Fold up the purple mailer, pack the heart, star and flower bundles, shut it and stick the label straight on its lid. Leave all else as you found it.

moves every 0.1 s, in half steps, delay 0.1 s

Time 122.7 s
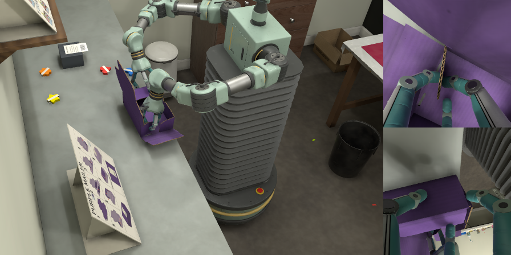C545 R465833640532584457590459486076t500454647i538522646m461529647e473776730 L470842586481595476402484513032t500497641i513490644m454473645e525764550

R470514472501486542500i502501500m505493499
R477524472519494540500m504493500
R489528478527498530500m502493500
Rm501493500
Ri497499500m500493500
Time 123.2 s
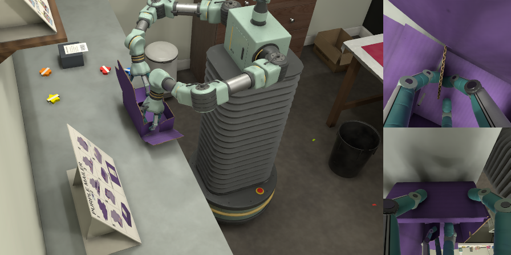C545 R460836636517592464598480494076t500454647i542523646m464524646e472774725 L470842586481595476402484513032t500497641i513490644m454473645e525764550

Ri496500500m499494500
Ri496500500m499495501
Ri496500500m499496501
Rt500502500m501497501
R502506496507500503500t500505500i494499500m501500500
R502508496514500505500i495499500m501501500
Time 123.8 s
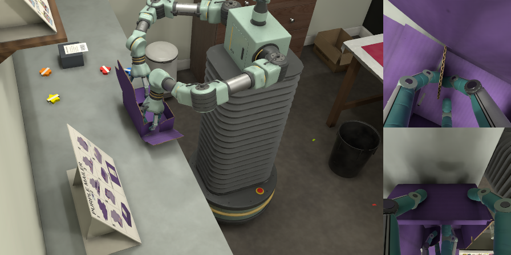C545 R460837636514593467598482493076t500454647i542522646m461521647e471773722 L470842586481595476402484513032t500497641i513490644m454473645e525764550

R505510496520500508500t500505500
R505512496524500510500t500505500i495498500
R506512498520500508500t500505500
Ri495498500
R504506499
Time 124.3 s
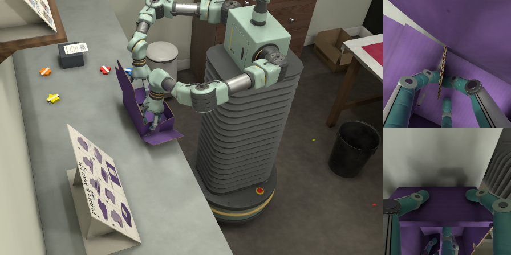C545 R459838636510597477599488492071t500458647i538521647m461522646e470770717 L470842586481595476402484513032t500497641i513490644m454473645e525764550

Rt500506499i492497499m508496499
hold
Rt500507499i492497499m509495499
Rt500507499
R504504499506500501500i492497499m508496499
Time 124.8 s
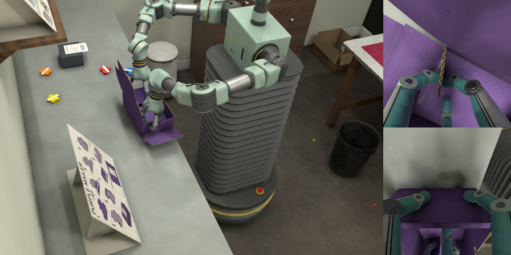C545 R459839636509597479599489492065t500460647i535519646m464521646e470770716 L470842586481595476402484513032t500497641i513490644m454473645e525764550

R504506499511500505500t500507499
R504510499517500507500t500507499m507496499
R504512499521500509500t500507499i493498499m507496499
R504512499521500509500t500508498i492497498m508495498
Rt500509498i491497498m509495498
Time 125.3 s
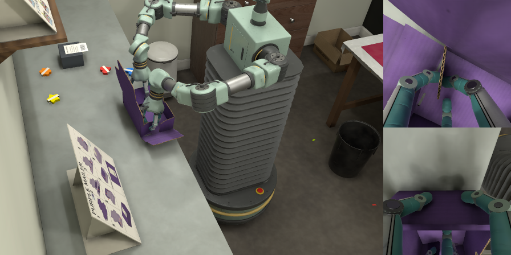C545 R459840636506599485599493491057t500464646i532516646m468518646e469768713 L470842586481595476402484513033t500497641i513490644m454473645e525764550

Rt500509498i490496498m509496498
Rt500509498i490496497m508496498
Rt500510498i489495497m509496498
Rt500511497i489496497m510495497
R505500496502500499500t500512497i489496497m510494497
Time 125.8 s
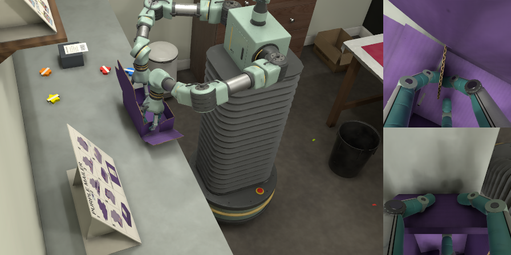C545 R459841637503600491599496490043t500469645i526512644m474515645e469767709 L470842586481595476402484513032t500497641i513490644m454473645e525764550

Rt500513497i488497497m510493497
Rt500513496i488496496m509493496
Rt500511497i490497497m507494498
R506500495t500513495i488496495m508493496
R505504496503500500500i487496495m511494495
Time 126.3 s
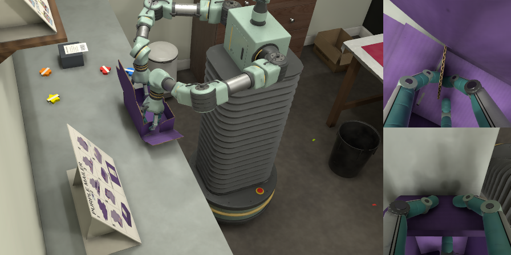C545 R459841637503600492599496490028t500476645i519508643m482511643e469767709 L470842586481595476402484514032t500497641i513490644m455472645e525764550

R506506498507500503500t500515495i485495494m513493494
R504510499508500504500t500515495i486495494m512493494
R505510496508498504500t500514495i486495494m511493495
R505508496t500514494i486495493m511493494
Rt500511496i490498496m508494496
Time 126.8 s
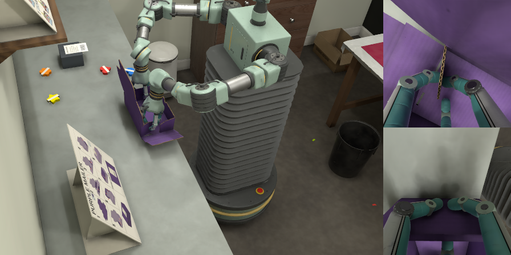C545 R459842638501600495599498490011t500484643i511502640m490507640e469766708 L470842586481595476402484514032t500497641i513490644m455471645e525764550

Rt500506499i496502500m503497500
Rt500502500i500505502m499499502
Rt500500501i503507503m496501502
Rt500498501i505507504m495502502
R508508497502500499500t500502499i500504501m501499499
R506508498504500499500t500513493i486495492m515491491
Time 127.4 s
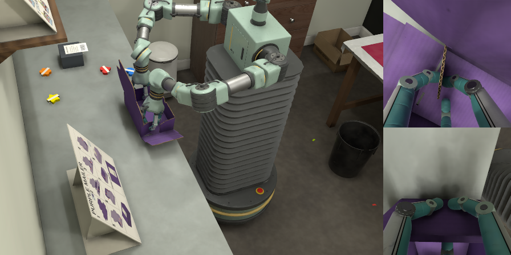C545 R459843638501600496600499490016t500483645i513505643m486509643e469766707 L470842586481595476402484514032t500497641i513490644m455471645e525764550

R504510499506500501500t500521488i476489483m524486483
R504512499506500501500i477489484m522487484
R506510501506500501500t500520489i479492486m522487484
Rm523486484
Rt500519489i481495487m523485483
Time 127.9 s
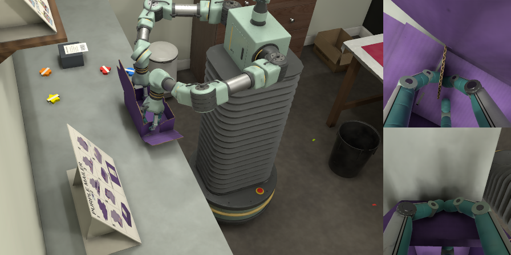C545 R458844638499600499599500490005t500488642i507498638m489507641e469766706 L470842586481595476402484514032t500497641i513490644m455471645e525764550

Rt500520488i480495486m524485482
Ri480494485m525484481
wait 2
R507506500t500519489i482493487m524485483
R507504500t500510494i491499495m515490491
R508502497t500496501i507507504m499499501
R508500497t500487504i516513508m490505505
R508498497t500486504i518514508m488506505
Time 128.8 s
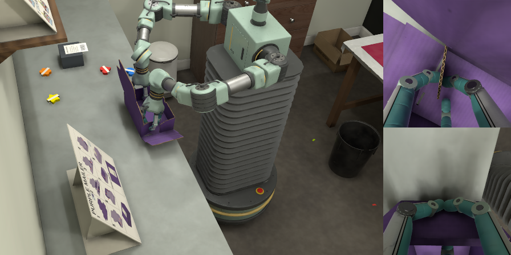C545 R459843638500600499599500489012t500484644i511501641m487508643e469766705 L470842586481595476402484514032t500497641i513490644m455472645e525764550

R505494496t500487504i516514507m488507505
R502492499t500492502i506507502m492504502
R502490499t500497501i500502500
Rt500502499i497499499
Rt500504499m501499500
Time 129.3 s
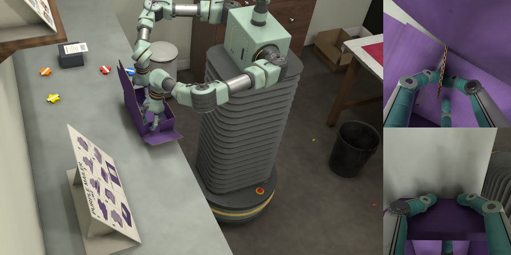C545 R459843637500600500599500490042t500471648i524514647m473515648e469765705 L470842586481595476402484514032t500497641i513490644m455472645e525764550

Rm503498499
R501498502t500504498i495497498m507496497
Rt500508497i490494496m513493495
Rt500511496i487493494m516491493
Rt500506498i493497497m509495496
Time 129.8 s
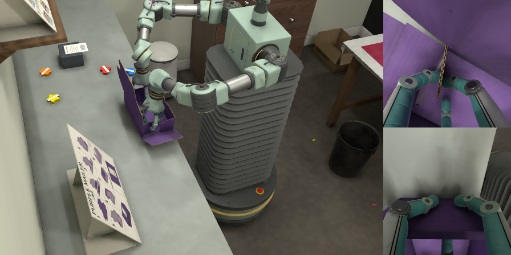C545 R459842637500600500599500490030t500477645i519509645m479512646e469765705 L470842586481595476402484514033t500497641i513490644m455472645e525764550

Rt500504499i495499499m506497498
R502498499498500504500t500504499i496499499m504498499
R503500500495500514500i494498498m506497498
R501502502491500521500t500505498
R502504503488500528500t500506498i493498498m507496498
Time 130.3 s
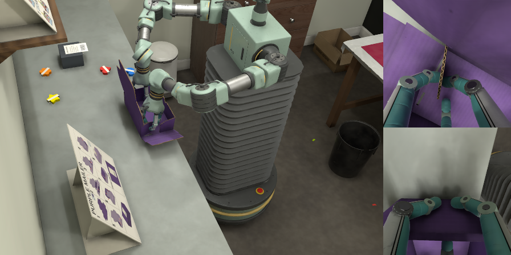C545 R459843638495600498599505490020t500481645i515506643m485509644e469765707 L470842586481595476402484514032t500497641i513490644m455472645e525764550

R504504505485500531500
R504504505485498531500t500503499i496500499m503497499
R502504503486498528500t500502500i498501500m501499500
R504504502490500520500t500501501i499502501
Rt500501500i499501500
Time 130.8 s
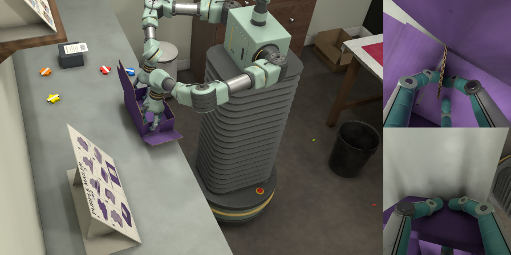C545 R459843638478597490597521489014t500484644i512505643m487508644e469766711 L470842586481595476402484514032t500497641i513490644m455472645e525764550

Rt500502500i497500500m503498499
Rt500503499i496499499m504497498
Rt500504499i495499499m505497498
R500500500t500504498i495499498m506497497
R500500500501500502500t500505498i495499498m507497497
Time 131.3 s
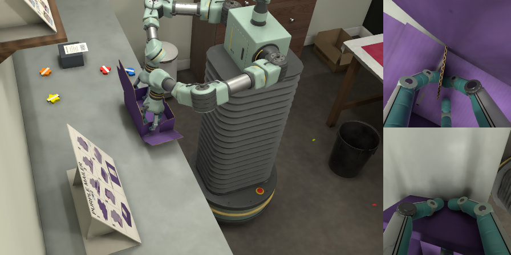C545 R459844638475596488596524488011t500485645i510504643m487507644e469767712 L470842586481595476402484514033t500497641i513490644m455472645e525764550

R500500500497500510500i495499498
R503500500491500519500t500503499i497500499m505498498
R503500500487500527500i497500499e501506509
R503500500485500531500i496500499m505497498
R503500500486500532500t500504499m506496498
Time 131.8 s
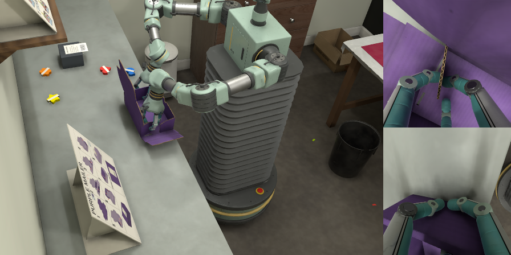C545 R459844638466593485594532487010t500486644i510504643m487507644e469767713 L470842586481595476402484514032t500497641i513490644m455472645e525764550

R504500499485500531500
R504500499489500523500i496500498
hold
Rt500503498
Rt500502499i498501500m505497498
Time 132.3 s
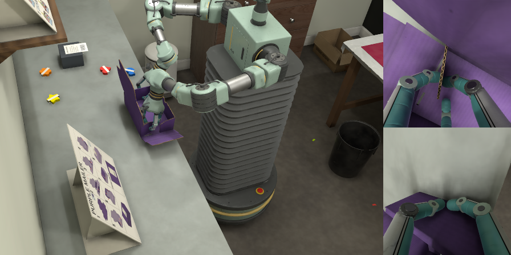C545 R459844639452585478588545484009t500487645i509503642m487507644e470769715 L470842586481595476402484514032t500497641i513490644m455472645e525764550

Rt500500499i499502501m503498499
hold
Rt500502499i497501500m505497498 Lt500490493i487511493m498500501
Rt500503498i496500498m506496497 L506516501t500497498i495504498m499500500
Rt500504499m507496497 L506514501t500501500i501500500
Ri496500498 L506512501t500503500i502499500m498499500
Rt500502499i498501499m505497497 L504506499t500504500i502499500m495497501
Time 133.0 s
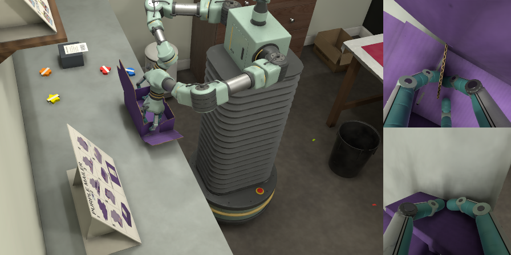C545 R459844638452585478588546484009t500487644i509503643m487507645e470769715 L470842586482595476402485514032t500498641i515489645m457473644e525764550

Rt500503499i496501499m506497497 Lt500505499i503498499m493496501
Rt500503498i496500498 L503496498t500521503i512494501m484492502
Rm506496497 L506470498t500527504i515493501m478489501
L509440499t500528505m475488501
Ri496500499 L513416501t500517502i508497501m477489498
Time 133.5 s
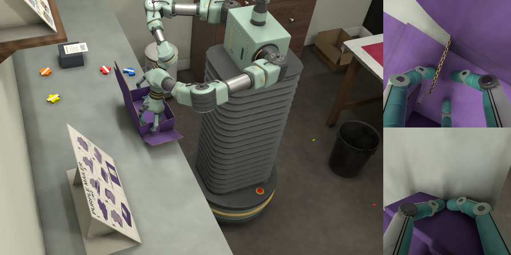C545 R459844638452585478588546484009t500487644i509503642m487507644e470769715 L471840586482595476402485514069t500525645i528482646m440465647e525762549

L512396499t500510501m497499499
L514392499m509505501
L513396501i500501500m513507501
L510422500i499501500m511506500
Lm509505500
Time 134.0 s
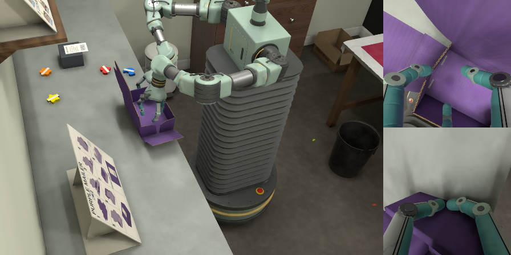C545 R459844638452585478588546484009t500487644i509503643m487507644e470769715 L472821586481595475402484514075t500535646i531482646m443467646e528749548

Lm507504500
Lm507504500
Lm507504500
Lm507504500
Lm506504500
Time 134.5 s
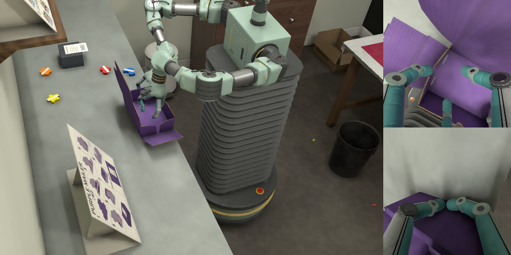C545 R459844638452585478588546484009t500487644i509503643m487507644e470769715 L473819586482595475402485514066t500535646i531482646m454473646e528747548

Lm506503500
L503496500m506503500
Lm506504500
Lm507504500
Lm507504500
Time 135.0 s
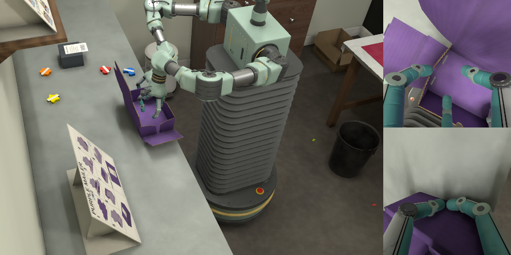C545 R459844638452585478588546484009t500487644i509503643m487507644e470769715 L473819586482595475402485514061t500535646i531482646m461478646e528747548

Lm507504500
hold
hold
Lm502501500
L499496513506488501500t500492500i493504500m506503500
L494492532514470499500t500489500i490506500m510506500
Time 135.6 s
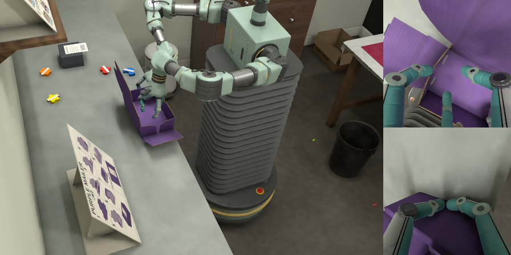C545 R459844638452585478588546484009t500487644i509503643m487507644e470769715 L473819586482595475402485514054t500535646i531482646m469482646e528747548

L489488553525452497500t500489500i490506500m510506500
L485486565532440496500t500496500i491505500m510506500
L483484572535436497500t500496500i496502500m504502500
L484486573535434497500t500498500i499501500
L483484572535434497500t500493498i492504497m507504497
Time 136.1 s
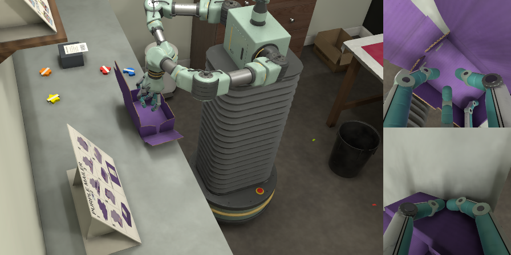C545 R459844638452585478588546484009t500487644i509503643m487507644e470769715 L471817595489598485402486484029t500524646i519489647m481489647e525751552

L483486572535432497500t500498500i498501500m502501500
L475490578534436495500t500495498i492504497m508504497
L459500589530442498500t500502501i502499501m498499501
L440508601528450497500t500501501m498499501
L427514610523454498500
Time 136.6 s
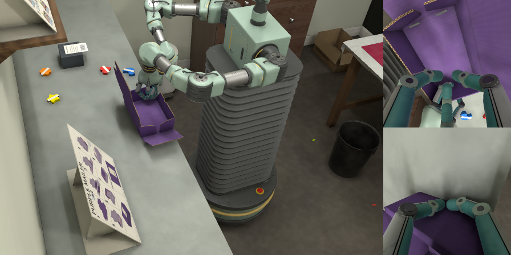C545 R459844638452585478588546484009t500487644i509503643m487507644e470769715 L466815609494600504418497443017t500518645i513492645m486492645e520757558

L420518615523458498500
L417520617522458499500
L430518598520466500500
L455510565513476501500
L479504532
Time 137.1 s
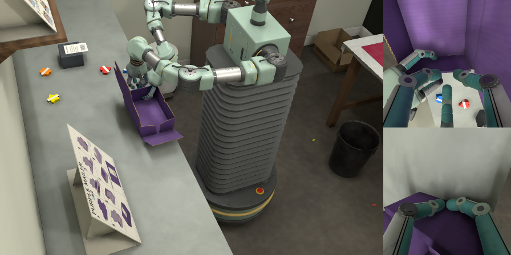C545 R459844638452585478588546484009t500487644i509502643m487507644e470769714 L451819631493598517437508423024t500520647i517490646m483490646e512764578

hold
Rt500504499i495500499m508496497
hold
Ri495500498
R502498499t500505498i494500498m509495496 L504504499
L504518499
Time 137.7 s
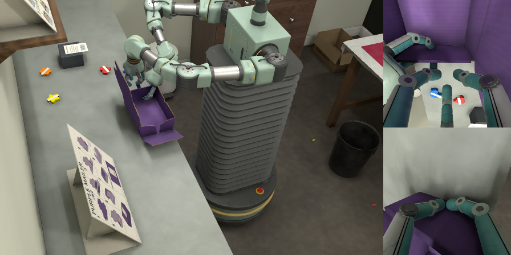C545 R459844638452585478588546484008t500487645i509502643m487507645e470769715 L448820635491598519441510420024t500520647i517490646m483490646e510766583

L506530498500502500500
L506540498
L508538497
L506530498
L505522496
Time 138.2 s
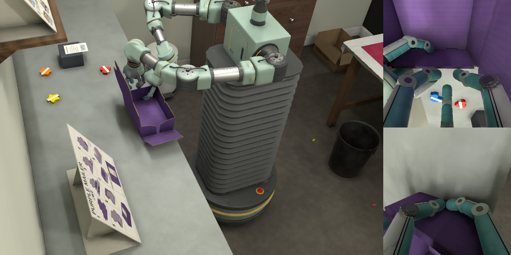C545 R459844638452585478588546484008t500488645i508502643m487507645e470769715 L448826635492598519441510420023t500520647i517490646m483490646e511770582

L504520499
L506524498
L507528500t500502502
L507530500t500503502i502501501
Lt500504502
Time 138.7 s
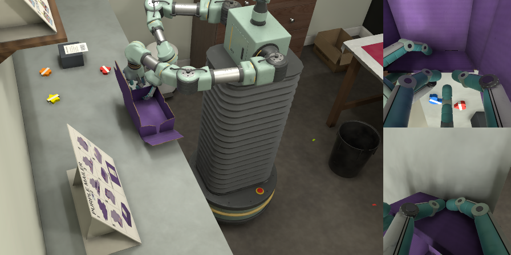C545 R459844639452585478588546484008t500488645i508502643m487507645e470769715 L448827635490598518441509420021t500517645i515489646m483490646e511770582

Lt500505503i504502502
Rt500503499i496501499m507496497 Lt500506503
Rt500502499i498502499m506497497 Lt500503502i501503500m503502499
Lt500499500i496505498m507504497
Rt500503499i497501499m507496497 Lt500496499i494506497m510506496
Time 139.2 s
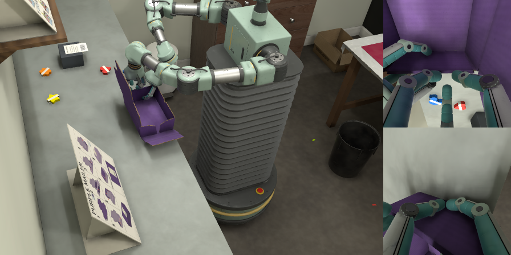C545 R459844639452585478587546484008t500487645i509502644m487508646e470769715 L448827635490598518441509420021t500517645i514489645m483490646e511770582

Rm506496497 Li494506497
Ri496500499m507496497 L511526505
Rt500504498i495500498m508495496 L513526508i499501500m501500499
Ri494500497m509495495 L513528508t500503503i503499501m497498501
L512528506502502496500t500505505i505498503m495497502
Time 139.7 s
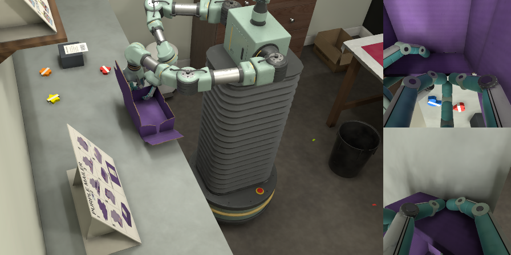C545 R459844638452585478588546484008t500487645i509502643m487508646e470769715 L448828634490598518441508420003t500511641i507495642m492496643e511771582

Rt500505498 Lt500507505i507497503m495497502
Li508496504m496498502
Lt500509506m497498502
Li509496505
Lm498499501
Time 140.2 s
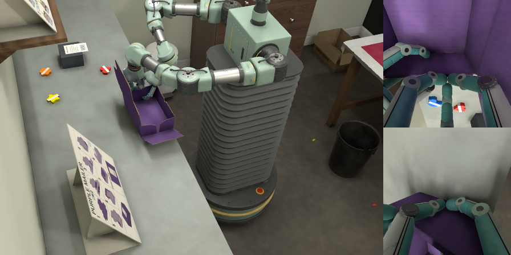C545 R459844639452585478587546484008t500488645i508502643m487508645e470769715 L448828634490598518440509420007t500510640i507495641m486492645e511771582

Lt500509506
Lm498499500
L510528507
L510532507
L509534506
Lm501501500
L511534505t500508505i508497504m502501499
Li507497504
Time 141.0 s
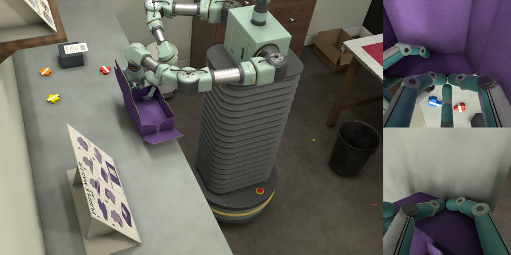C545 R459844639452585478587546484008t500488645i508502643m487508645e470769715 L448828634490598518440509420008t500510640i507495641m484491646e511771582

Lt500508506
Lt500507505i506498504m502501499
Lt500505505i504499503m504503498
hold
Rt500504498i496500499m508495496 L512518506t500506505i505498503m502501499
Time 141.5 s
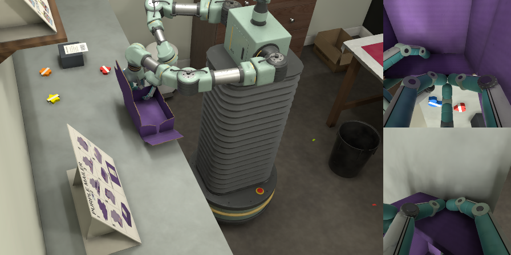C545 R459844639452585478587546484008t500488645i508502643m487508646e470769715 L448829634490598518440509420006t500510640i507495641m487492644e511771582

Rt500498500i502504501m502498498 L515482507t500514506i512494505m493496502e502496499
Rt500491501i509508503m495502500 L525454494501500494500t500525507i523488506m482489503e504478482
Rt500487502i513510504m491504501 L543446464496500495500t500528506i526485505m478487503e512472452
Rt500488502i513510503m491504501 L559448425492500496500t500522502i521488502e523466419
Rt500494501i508505502 L573458400488500494500t500510500i511494500m490494500e533468402
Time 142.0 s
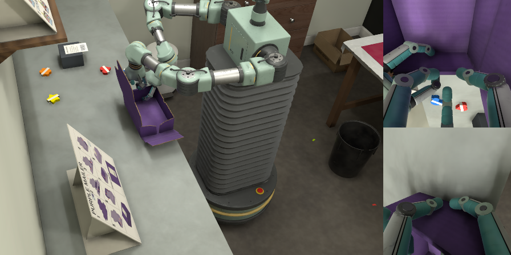C545 R458844639452585478588546484025t500478646i517509646m482511646e470769715 L451824632492598517440509420050t500534647i528484646m472484647e512768576

R503494498504500495500i503502500m498501500 L578468389485500493500i504498500e539472400
R502490496512500476500 L578474386485500493500
R501484494519500459500 L576476388485500493500
R501480492524500445500 L576476388487500492500
R503478490527502438500 L576478388486500491500
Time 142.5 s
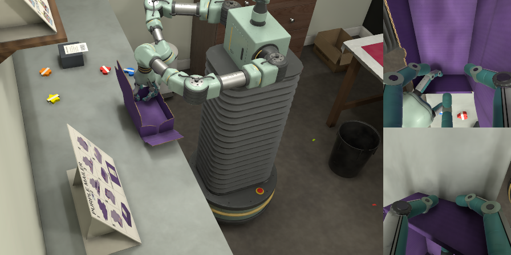C545 R459843638459590482591539486035t500475647i522512646m478513646e469767714 L464819613495599510441505420064t500541647i535480646m465480646e519764560

R503476488527502436500 L576476388486500491500
R505466489524502441500 L570478399487500492500
R506442491517500458500 L551484431
R506420495
R505402496
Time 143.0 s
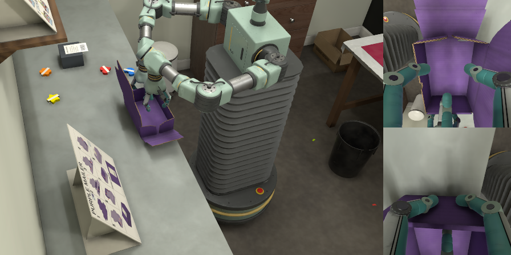C545 R459839637495600499599504489035t500475647i522513646m478513646e469762706 L477815593499600501441501419064t500541647i535480646m465480646e529758545

R504408499
R503434500
hold
hold
hold
